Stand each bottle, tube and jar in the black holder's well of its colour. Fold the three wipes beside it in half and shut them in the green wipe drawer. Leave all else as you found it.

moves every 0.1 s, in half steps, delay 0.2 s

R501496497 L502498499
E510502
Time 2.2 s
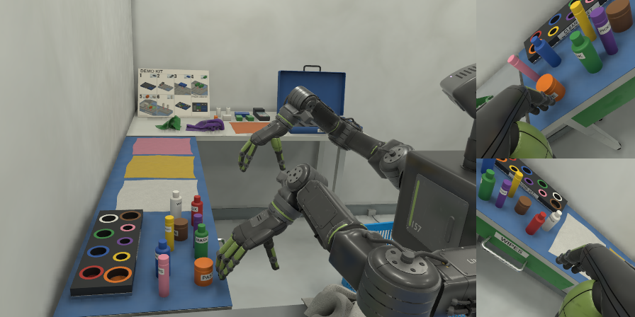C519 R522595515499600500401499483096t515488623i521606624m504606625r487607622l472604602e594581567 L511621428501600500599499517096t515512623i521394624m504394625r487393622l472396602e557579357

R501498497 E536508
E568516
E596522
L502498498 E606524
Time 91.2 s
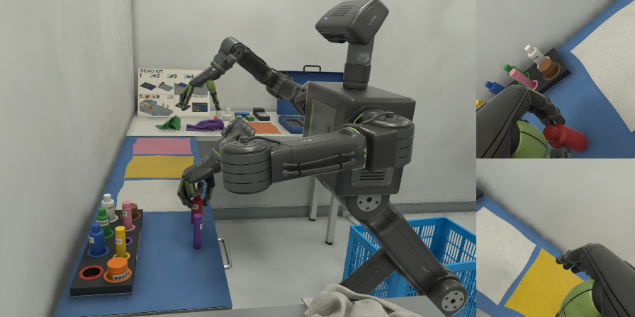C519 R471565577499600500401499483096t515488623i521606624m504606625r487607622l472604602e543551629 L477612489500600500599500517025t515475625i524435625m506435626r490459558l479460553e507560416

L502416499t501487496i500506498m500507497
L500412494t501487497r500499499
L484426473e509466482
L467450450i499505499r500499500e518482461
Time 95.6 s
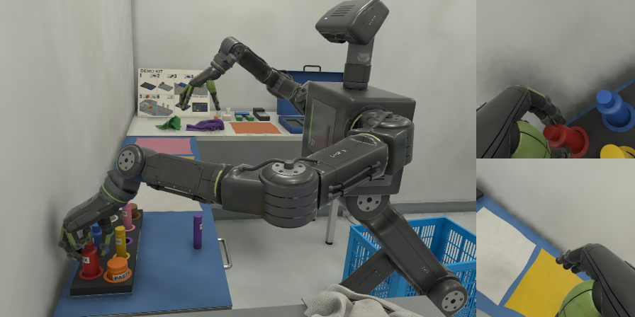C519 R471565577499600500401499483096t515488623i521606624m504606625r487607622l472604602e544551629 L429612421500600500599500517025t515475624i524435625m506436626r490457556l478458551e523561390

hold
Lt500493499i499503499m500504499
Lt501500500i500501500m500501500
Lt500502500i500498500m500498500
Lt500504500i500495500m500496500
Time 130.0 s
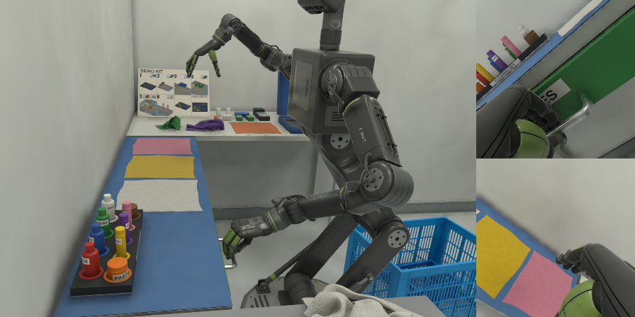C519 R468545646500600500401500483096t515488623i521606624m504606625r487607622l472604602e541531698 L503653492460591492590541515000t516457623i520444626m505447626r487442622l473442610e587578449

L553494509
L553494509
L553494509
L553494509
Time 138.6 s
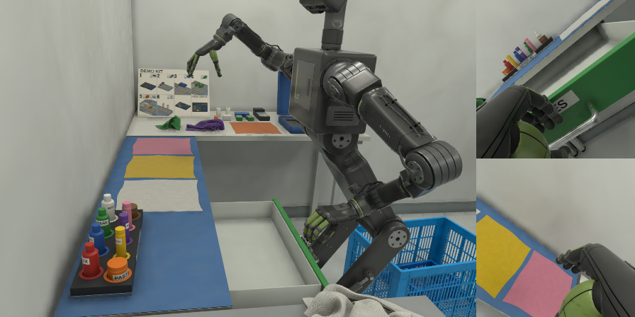C519 R469544646499600500401499483096t515488623i521606624m504606625r487607622l472604602e541531698 L564643502460591493590540516031t515476624i521430626m504430626r487429622l473427609e608566448

hold
L498500500
R497500497t500505501i500495501m500494500r500494500l500496502 L496496499t500507501i500494500m500494500r500494500l500494500
R494510484500498500500t500512501i500488501m500488500r500488500l500491505 L488482497m500493500l500493500
R489522470500496500500t500513501i500486501m500488500r500488500 L477466494t500506500i500495500
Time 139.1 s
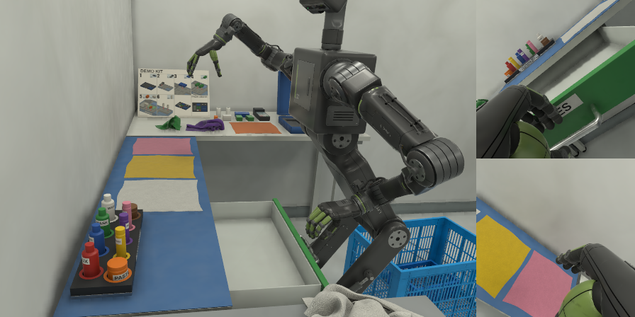C519 R469545646499600500401499483096t515488623i521605624m504606625r487606622l472604602e541531698 L565641503460591493590541516031t515476624i521430626m504430626r487429622l473427609e609564447

R484532457500494500500t500513500i500489500m500488500r500488500l501494503 L463454493
R480536449500494500500t500512500i500489500m500488500r500488500l501491503 L453450492
R479542445500494500500t500512500i500489500m500488500r500488500l501490502 L440452493
R479544443500492500500t500511500i500489500m500488500r500489500l500488501 L431460495500502500500
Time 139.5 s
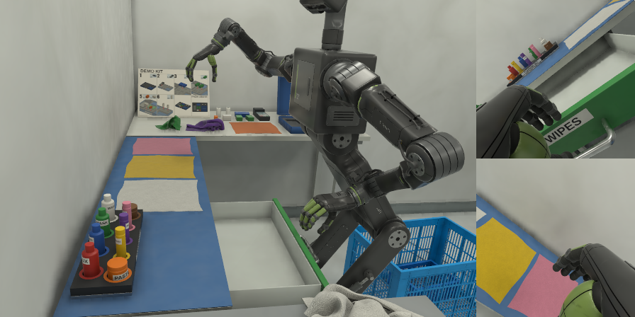C519 R466550639499600500402499480071t515504624i521589626m504591625r488591622l472595607e534538696 L560633501460592493590540516044t515483624i521424626m504423626r487423622l473421609e606560444

R481544444500492500500t500508500i500498500m500499500r500495500l500494500 L425472495500506498500
R481542444500492500500t500502500i500497500m500496500r500496500l500496500 L423482495501508496500
R479542443500492500500t500503500i500496500l500497500 L420488496501508496500
R479542443500494500500t501513498i500489499m500493499 L422490499500506498500
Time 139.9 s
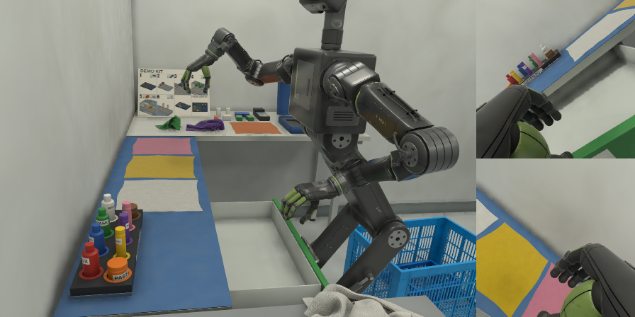C519 R462559627499600500403499474049t515516624i521579626m504580625r488579622l473582609e523548690 L544626500461592494591539513045t515483624i521424626m504423626r487423622l473421609e601555441

R481544444500494500500t500504500i500497500m500499500 L422490499499506498500e472510495
R481544444500492502500t500497500i500503500 L422490499500506498500
R481542444500492502500i500505500 L420490496500506498500
R481542444500492500500 L422490497500506498500
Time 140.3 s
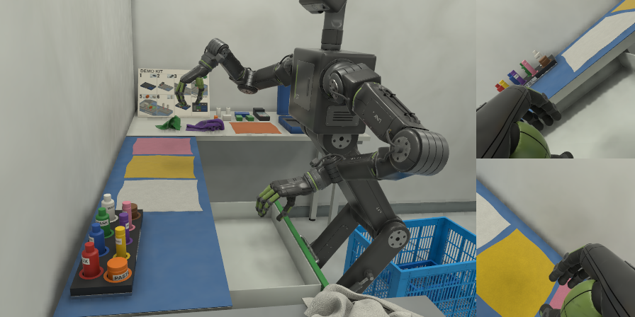C519 R458569614499600500405499469036t516523624i521572625m504576625r488577622l473579609e515556682 L527625500464593496593537509045t515483624i521424626m504423626r487423622l473421609e595556439

R483542444500492500500 L422490499500506498500
R483544444500492502500 L421490503499506496500
R483544444500492502500 L422486507500506494500
R481542446500494500500 L423486509500508492500
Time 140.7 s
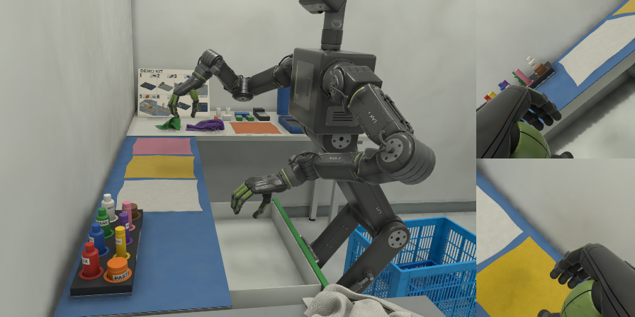C519 R453578602499600500407499463044t515517624i521576625m504577625r488577622l473579609e508563674 L510623499465594498594535505045t515483624i521424626m504423626r487423622l473421609e589560439

R481542444500494500500 L423486511499508489500e440526509
R483542444500492502500 L422484515499508487500
R483542446500492502500 L423482518500508485500
R483542446498492501500 L425484520500508485500
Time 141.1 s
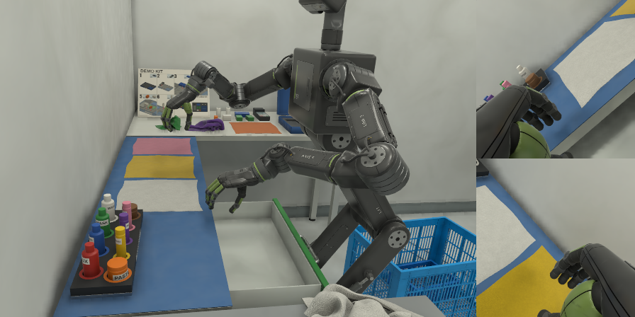C519 R449588589499600500409499458045t515517624i521576625m504577625r488577622l473579609e504569664 L492620501472596499596528499045t515483624i521424626m504423626r487423622l473421609e579567441

R483542446498490501500 L425484520500510485500
R485544447500490502500 L425484520500510485500
R484548450500494502500 L425482520500508485500
R487552455 L427484520498508485500
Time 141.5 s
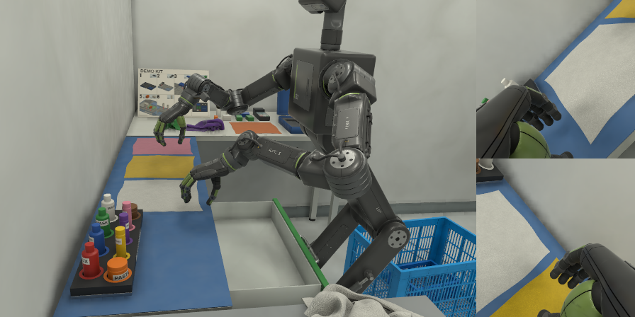C519 R445598577499600500412499452045t515517624i521576625m504577625r488577622l473579609e501575655 L476617505483599501598517492045t515483624i521424626m504423626r487423622l473421609e562571446

R489554462 L432488518498510485500
R489552468500500500500 L438494515498510485500
R490550475 L445504515499506489500e443492531
R493546480 L449514512
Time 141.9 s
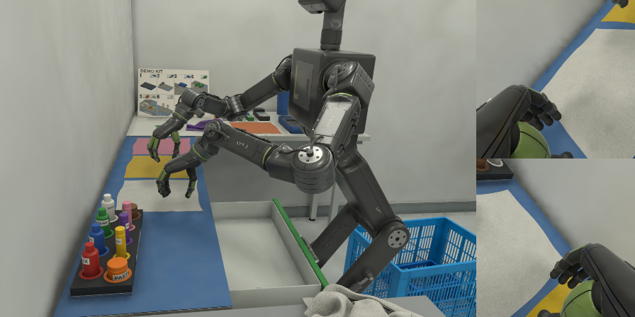C519 R441610568499600500413499451045t515517624i521576625m504577625r488577622l473579609e500579646 L460615509495600500599505485045t515483624i521424626m504423626r487423622l473421609e545572452

R496540483 L459522508
R495534486 L469526507501500502500
R497526489 L479524503
R498520491 L487520501
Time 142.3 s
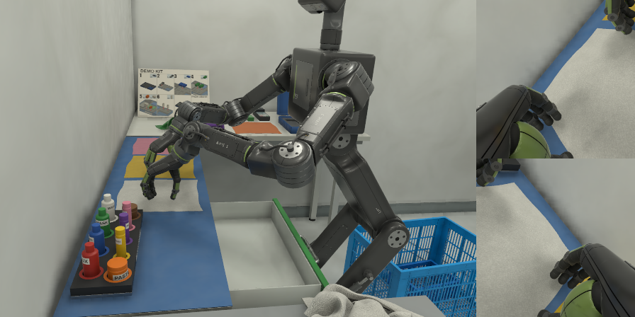C519 R439619563499600500413499450045t515517624i521576625m504577625r488577622l473579609e501583641 L450619511499600500598501483045t515483624i521424626m504423626r487423622l473421609e535572459

R501510496 L496512501
hold
hold
hold
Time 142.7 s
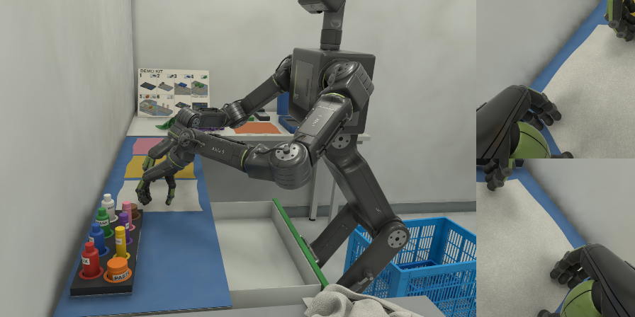C519 R439623561499600500413499451045t515517624i521576625m504577625r488577622l473579609e502584639 L447623511498600500598502483045t515483624i521424626m504423626r487423622l473421609e534574461

hold
hold
R502496500 L503496503
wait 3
R501500502 L502502500
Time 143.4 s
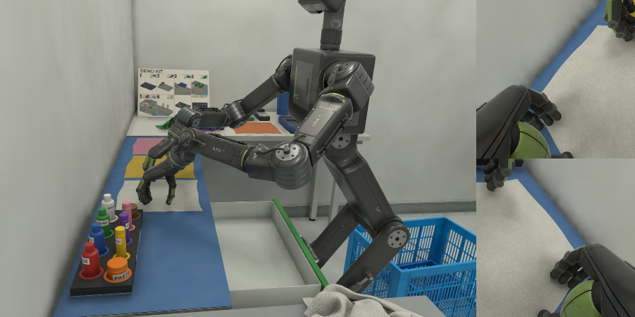C519 R439623562499600500413499451045t515517624i521576625m504577625r488577622l473579609e502584639 L447623512498600500598502483045t515483624i521424626m504423626r487423622l473421609e534574461

R500502502 L501504502
R500504502 L501508504
R500504500 L501508504
R502504500 L503508505
R502502500 L503506505
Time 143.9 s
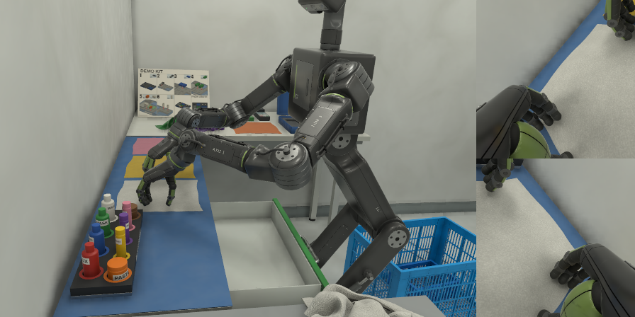C519 R438624562499600500413499451045t515517624i521576625m504577625r488577622l473579609e502584639 L447624512498600500599502483045t515483624i521424626m504423626r487423622l473421609e534574462

R500502500 L501506502
R500502500 L501504502
hold
hold
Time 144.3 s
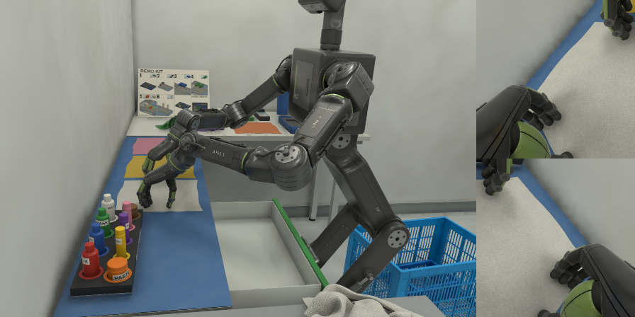C519 R438625561499600500413499451045t515517624i521576625m504577625r488577622l473579609e502585638 L447626513498600500598502483045t515483624i521424626m504423626r487423622l473421609e534575462

hold
R501502502 L500500500
R501504502 L500504500
hold
hold
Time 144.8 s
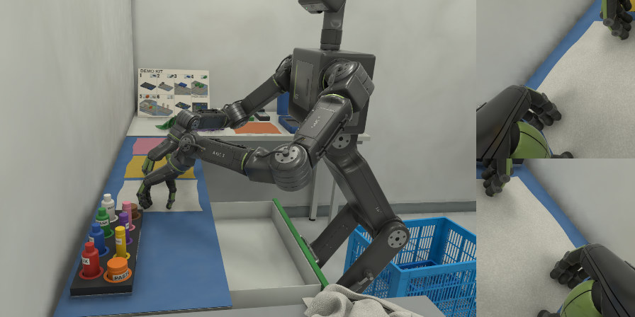C519 R438625561499600499413499451045t515517624i521576625m504577625r488577622l473579609e502585638 L447627513498600500598502483045t515483624i521424626m504423626r487423622l473421609e534575463

Rt500505500i500495500m500495500r500495500l500495500 Lt501495501i500506500m500506500r500506500l500504500
hold
Ri500495500m500495500r500495500l500495500 Lt501494500i500506500m500506500r500506500l500504500
Rt500505500i500495500m500495500r500495500l500495500 Lt501493500i500506500m500506500r500506500l500504500
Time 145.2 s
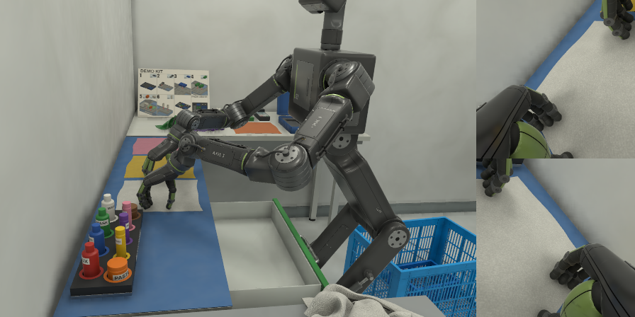C519 R438625561499600500413499451042t515517624i521574625m504576625r488575622l473576609e502585638 L447627513498600500599502483041t514483625i521427626m504426626r487426622l473423609e534575463

Rt500505500m500495500r500495500l500495500 Lt501493500i500506500m500506500r500506500l500505500
Rt500501500i500495500m500495500r500495500l500495500 Li500506500m500506500r500506500
Ri500495500m500494500r500495500l500495500 Lt501491499i500506500m500506500r500506500l500505500
Ri500495500m500494500r500495500l500495500 Lt501489499i500506500m500506500r500506500l500505500
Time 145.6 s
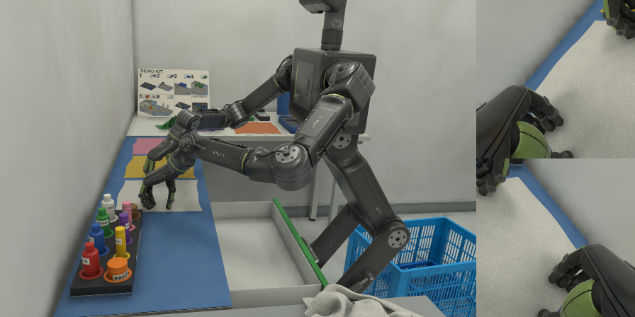C519 R438625561499600500413499451036t515518625i521568625m504570626r488568622l472570609e502585638 L447627513499600500599501483032t514481625i521434626m504434626r487434622l473428609e534575463

Rt500501500i500495500m500494500r500495500l500495500 Li500506500m500506500r500506500l500505500
Ri500495500m500498499r500495500l500495500 Li500506500m500506500r500506500l500505500
R503506503i500495500r500495500l500495500 Lt500489499i500507500m499506500r500506500l500505500
Ri500495500r500494500l500495500 Lt500489499i500507500m499506500r500506499l500505500
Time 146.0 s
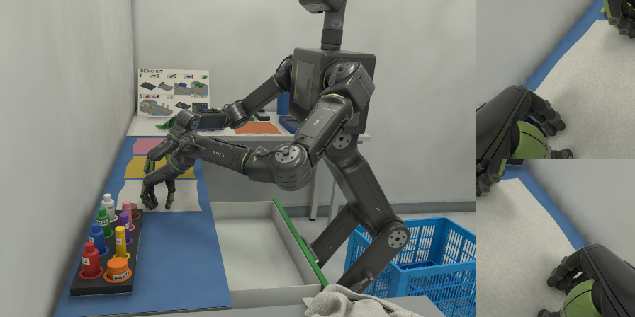C519 R438625561498600499413498450032t515518625i521562625m504567626r488562622l472564609e502585638 L447627513499600500599501483022t515479626i521442626m505441626r487441622l473434609e534575463

Ri500495500r500494500l500495500 Lt500490499i500507499m500506499r500506499l500505500
Ri500495500r500494500l500495500 Lt501489499i500507498m500507499r500506500l500505500
Ri500494500r500494500l500495500 Lt501489499r500505500l500505500
Ri500493499r500494500l500495500 Lt501489499l500505500
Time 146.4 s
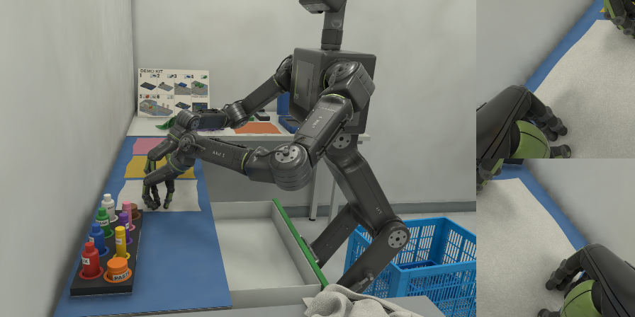C519 R438625561498600499413498451028t515518625i521557626m504566625r488555622l472557609e502585638 L447627513499600500599501483009t514473625i521450626m504449625r487449621l473441609e534575463

Ri500492498r500495500l501495500 Lt501489499m500502500l500505500
Rt500509499i500494498m500499500r500503499l501502500 L502504500t501489499l500505500
Rt501519497i499491497m500497499 Lt500488499l500505500
Rt502526494i499490496m500494498r500504500l500503500 Lt500489498
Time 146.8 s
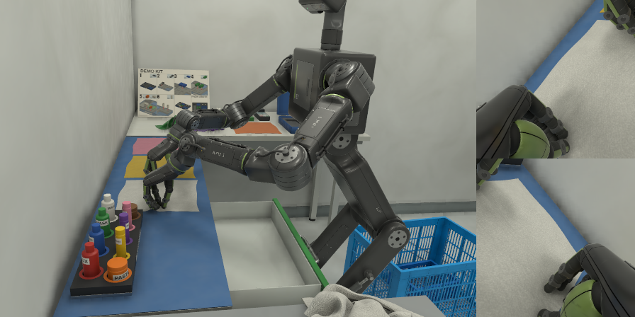C519 R438625561498600499413498451025t515519625i521551625m504566625r487548622l472551609e502585638 L447627513499600501598501483000t515466626i521453624m504453625r487453621l472447609e534575463

Rt502527493i499490496m500494498r500500501l499500500 Lt501488498i500498501
Rt499501502i500502501m500497501r500496500l500495500 Lt502486495i499502499m501502499
Rt500496503r500495500 Lt503477492i499508497m501504498
Rt500493502m500498502r500496500l501496500 Lt503472488i498513495m501506497
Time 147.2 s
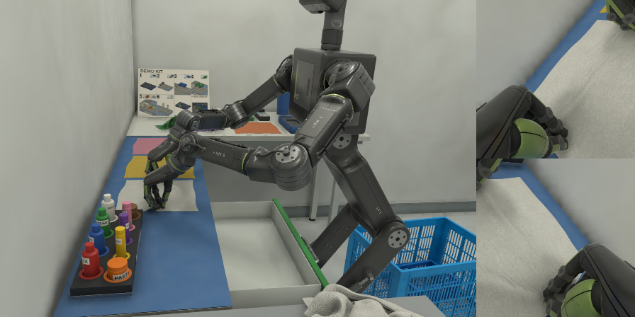C519 R438626562499600500413499451001t515536622i521545623m504560623r487552622l472554609e502585638 L448627513499600501598501483000t514462626i521451625m504454625r487453621l472451609e534575463

Rm500496501l500498500
Rm500496500
Ri500502501m500495500
Rt501507499i500499500m500498499l500501500
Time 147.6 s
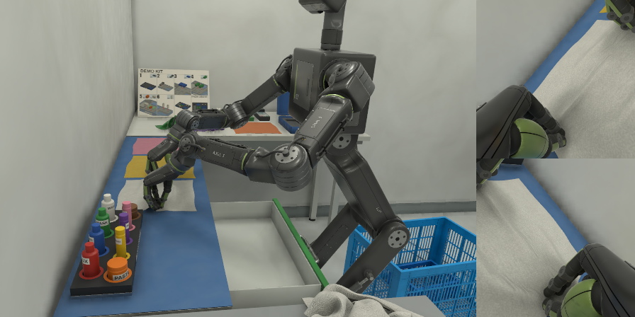C519 R438625561498600499413498450006t515532624i521547624m504558626r487547622l472549609e502585638 L447627513498600501598502483000t513459625i517451625m504454625r487453621l472451609e534576463

Rt502516496i499494498m500497498
Rt502523492i499489495m500495497l501500500
Rt502521492i499490495m500494497l500499500
Rt503519493m500496499
hold
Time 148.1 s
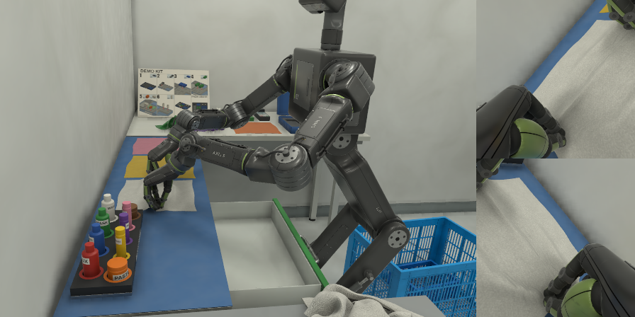C519 R438625561499600500413499450000t515538623i520545624m504554624r487547622l472550609e502585638 L447627513498600501598502483000t513459625i517450625m504454625r487453621l472451609e534576463

Rt504518493m500498500
Rt505516494
hold
Rm501497499
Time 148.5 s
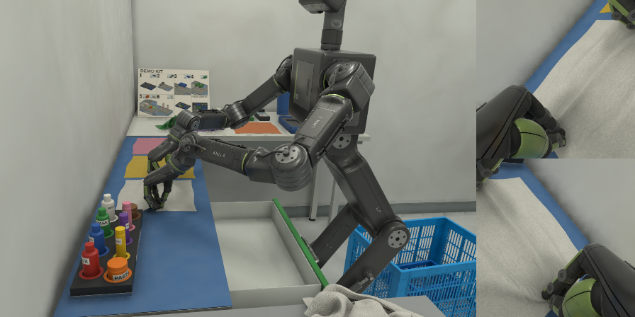C519 R438626562499600500413499451000t512542622i523542622m504551623r487547622l472549609e502585638 L447627513498600501598502483000t513459625i517450625m504454625r487453621l472451609e534576463

Rt505516494
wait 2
R500496500 L500498498
R500492500 L500492498
R502486500e493490504 L500486500
R504480501 L504480501m500506496
R503478503 L504478501
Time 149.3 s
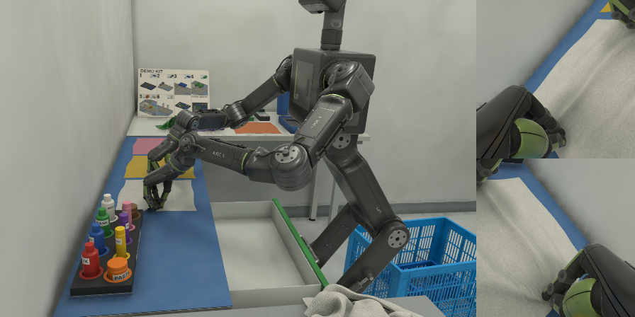C519 R438625561499600500413499451000t512544622i522541622m505552624r487547622l472549609e502585638 L447627513499600500599502483000t513459625i517450625m504454626r487453621l472451609e534575463

R502478500m500495498 L504478501
R500478500 L501480502
R500480500 L500480502t502499499i504500500m501495500r500496500l500496500
R502480500t505515494i498499499r500504500l500504500 L501480502
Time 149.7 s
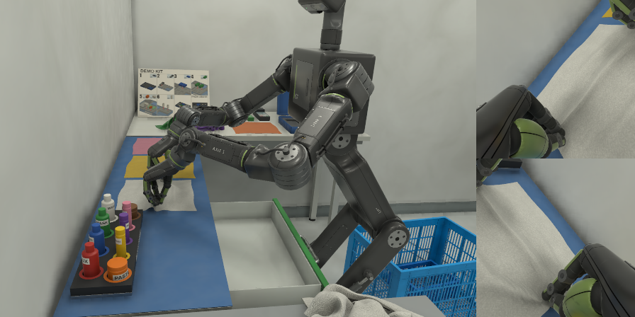C519 R438621562499600500413499451000t512544622i522541622m505552624r487547622l472549609e501583639 L447623513498600500598502483000t513458625i517450625m503454625r487453621l472451609e534574462

R502482500 L502482500t502498499m501497500
R502488500t505511496i498499499m500496498 L502488500t502484495i500508497m501503499
Rt503501499i499501500m500498499r500501500 Lt501491498i500504499m500502500
Rt503494502i501504502m500499500 Lt501495499i499503499m500501500
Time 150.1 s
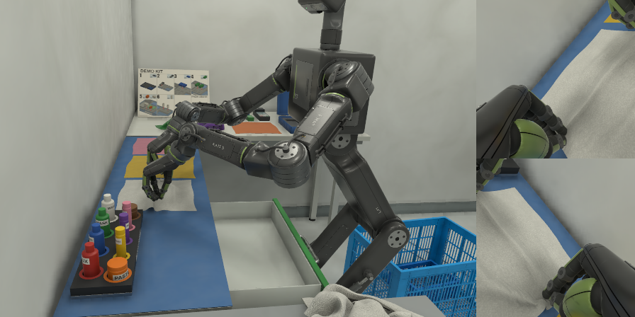C519 R438618561499600500413499451000t512546621i522544623m504552625r487550622l472552609e500582639 L447619513498600500598502483000t514459624i521449626m504450625r487449621l472447609e533573461

Rt503494501i501504502m500499500 Lt501498499i499503499m500500499
Rt503495501i501504502 Lt501498499i500502499m500500499
Rt502496501
Lt501495498
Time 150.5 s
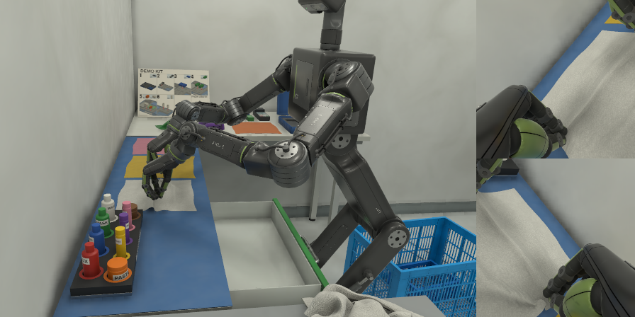C519 R438617562499600500413499451000t511544622i522546624m504553625r487551622l472553609e500582639 L447619513498600500598502483000t514459625i521450626m504450625r487449621l472447609e533573461

Lt501496499i500499500
hold
Rt502500500 Lt501496499
Rt502506498i500498499m500498499
Rt503511496i500495497m500497498
Rt502502500i500500499m500499500
Rt502499501i500503501
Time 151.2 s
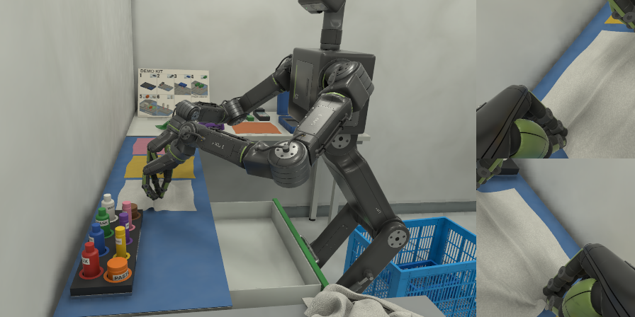C519 R438617562499600500413499451000t512541622i522548625m504552625r487551622l472553609e500582639 L447619513498600500598502483000t514460625i521451625m504450625r487449621l472447609e533573461

hold
Rt502500500
Lt501496498
Li501498500
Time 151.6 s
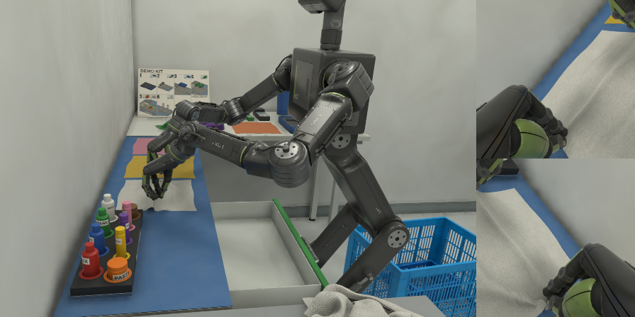C519 R438617561499600500413499451000t512540622i522547625m504551625r487551622l472553609e500582639 L447619513498600500598502483000t514460624i521451625m504450625r487449621l472447609e533573461

hold
Lt501495498i500499500m500501500
Ri501503501 Li500499500
Rt501494501i501508502m500507501r499506501l499506501 Lt500502500i501492502m500494502r500494502l499494501
R500500500t501477503i503527505m500524503r499523503l497523503 L501500502t500522503i503472505m499475504r499475503l498482503
R500500498500502500500t501462502i502543503m500534502r499535502l498535500 L500502502500498500500t500539501i503455502m500464502r499465502l498465500
R500500498t501465500i501536500m500532499r500533499l501534496 Lt501539499i500463500m500466499r501466498l501465496
R502500499500502500500i498520498r501520498l503519495 L501500502498498500500i498478497
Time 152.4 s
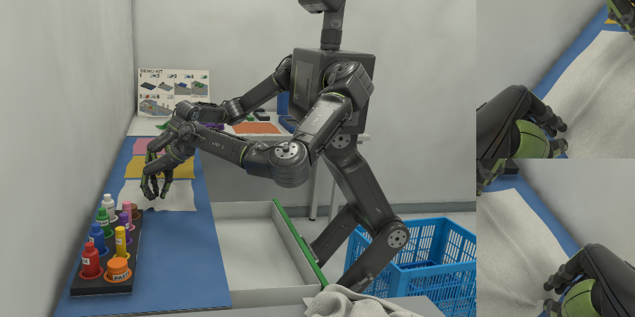C519 R438618561499600500413499451024t513526625i524563629m504567628r486566624l469568612e500582639 L447619513498600500599502483021t514471626i523436629m503434628r486433624l470434612e533573461

R502502500500502500500i497511497m500512498r501511498l503509496 L501500504499498498500t501510498i498487497m500488498r501489498l502489496
R500502498500502500500i498506498r501506498l501505498 L499502504500498498500r500495499l501496498
R500502498500502500500t501499500i498503498 L500502502500498500500i500490497
R500500498500502498500i499501499 L500502500500498500500
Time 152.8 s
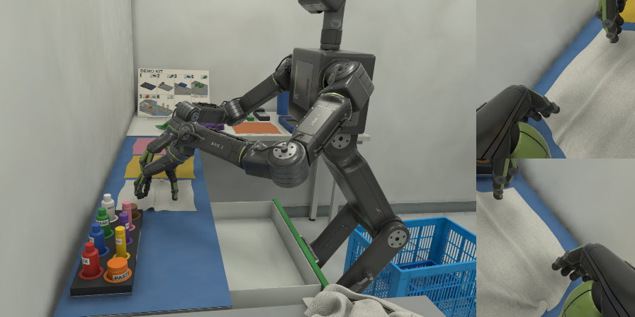C519 R438618561499600500412499452081t514498624i522594627m504594626r487594623l473593608e500582638 L447620513499600500599501485081t515503624i522409628m504406626r487405622l472404607e533573462

R500502500500502498500r500501500 L500502502500498500500t500499501i500494498
R500502500500504500500 L500502502500496500500i500496498
R500502498 L501502502t500499500i500496498
R500500498500502500500 L501502502500498500500i500496498
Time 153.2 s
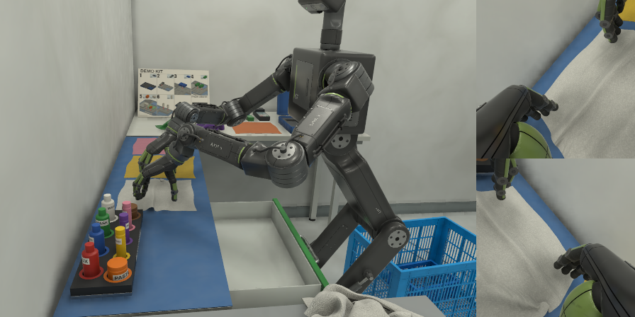C519 R438619560500600500411500454083t515497624i521596625m504596625r487596621l472597606e500582637 L446621513500600500599500486084t515503624i521405627m504404626r487404621l472403606e532574463

R500500498 L499502504500498498500i500496498l500501500
R500502498500502500500 Li500496498
L500500502498498500500i500495498l501501501
R502500500500502498500 L500502502i500495498
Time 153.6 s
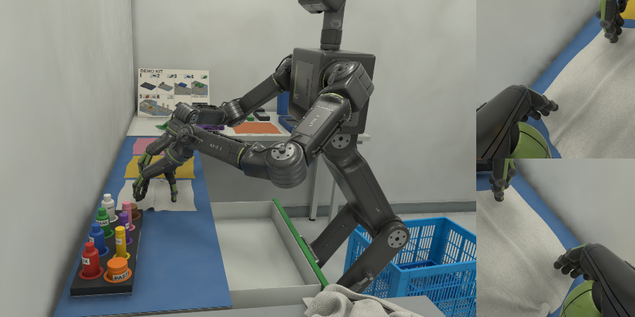C519 R437620560500600500411500455083t515497624i521596625m504596625r487597621l472597606e500582636 L446622514501600500599499488082t515502624i521405627m504404626r487404621l472404606e532574464

R502500500 L500502502500498500500
R500500498500502500500 L500500502i500496498l500499500
R500502498 L501500502500498500500i500496498
R500502498500502500500 L501500502500498500500i500496498
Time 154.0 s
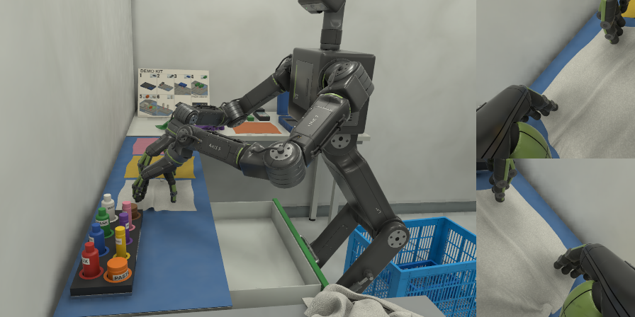C519 R437621560501600500410501456083t515497624i521596625m504596625r487597621l472597606e500583635 L446623514501600500599499489083t515502624i521405627m504404626r487404621l473404607e531574465

R500500500500504500500 L501500502500498500500i500496498
R502500500 L500500502500498500500i500496498
R502500499 L500500502500498500500i500496498
R502500499 L500500502i501496498
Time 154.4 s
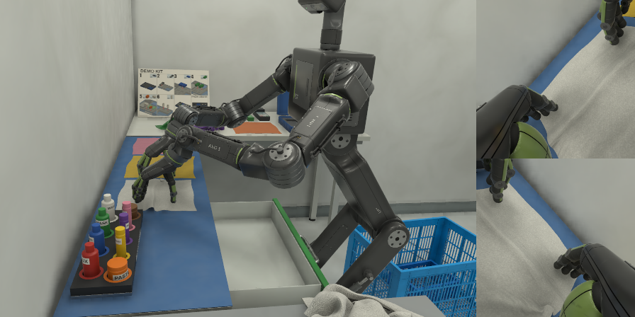C519 R437621559501600500409501458083t515497624i521596625m504596625r487597621l472597606e500583634 L445623514501600500600499491083t515502624i521405627m504404626r487404621l473404607e531575465

R500500498500502498500 L501500502500498500500i501496498
L501500502i500495498
R500500500500502500500 L501500502500498498500i500495498
hold
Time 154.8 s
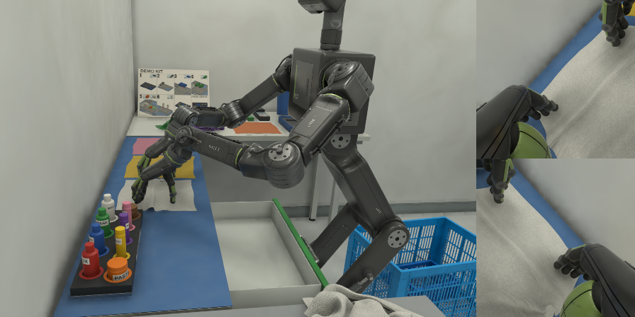C519 R437622558502600501409502459083t515497624i521596625m504596625r487597621l472597606e500583634 L445624514501600500600499492083t515502624i521405627m504404626r487404621l473404607e531575466

Li500496498
R502498500 Li500496498
Li500496498
Li501496498
R502500500 L502502500i501496498
R501504502 L502506500i500496498
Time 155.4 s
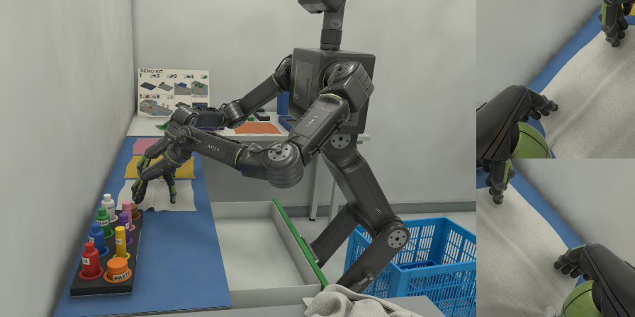C519 R437622558502600501409502460083t515497624i521596625m504596625r487597621l472597606e500583633 L445624515502600500600498493083t515502624i521405627m504404626r487404621l473404607e530575466

R501508502 L501508502i500496498
R501508502 L501508502i500496498
R502508500 L502508500i500495498
R502508500 L502508500i500495498
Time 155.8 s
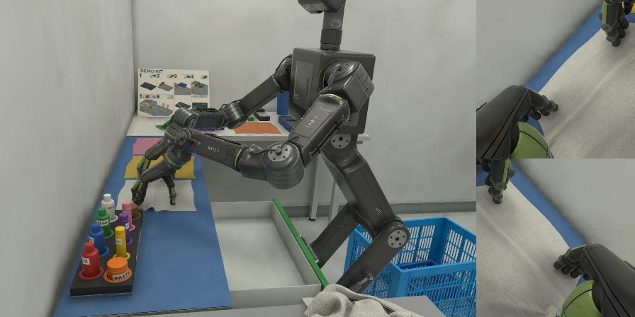C519 R437624559502600501408502460083t515497624i521596625m504596625r487597621l472597606e500584633 L445625515502600500600498493083t515502624i521405627m504404626r487404621l473404607e530576466

R504508501 L502506500
R504506501 L502506500i501496498
R504508501 Li501495497m501500500
R502506500 L502506500498500500500i501494496
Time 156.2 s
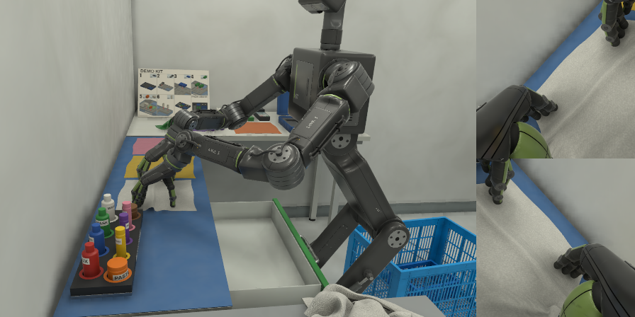C519 R437625558501600500409501460084t515497624i521596625m503596625r487597621l472597606e501584633 L445627515502600500600498493083t515502624i520405627m503404625r487404621l473404607e531576467

Rm501500501 Li501495495
L501504502i500501498
Rt500504500i500498500m501497501r500497500l500498501 Lt500497500i500508501m500503500r500503500l499502501
Rt500513500i500488500m501488500r500488500l500489503 Lt500487500i500519502m500512500r500512500l500511502
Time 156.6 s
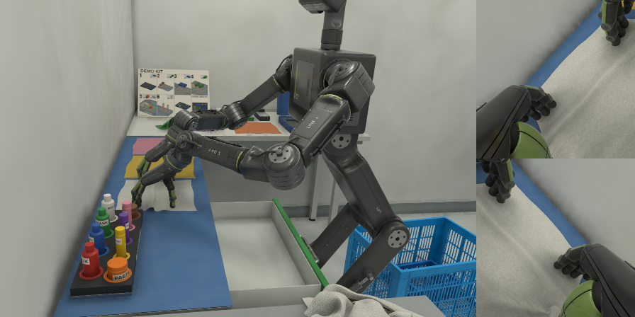C519 R437625558500600500408501460083t515497624i521596625m503596625r487597621l472597606e501584633 L445627514501600499600499493085t515502624i521400623m504405625r487404621l473404607e531577467

Rt500513500r500488500 Lt500487500i500512502m500513500r500512500l500511502
Rt500511500i500489500m500496500r500489500l500492501 Lt500489500i500508501m500504501r500511500
Rt500504500i500496500m500502500r500495500l500496500 Lt500495500i500504500m500497500r500505500l500503500
Ri500499500m500499500r500498500l500499500 Lt500501500i500501500m501500500r500503500
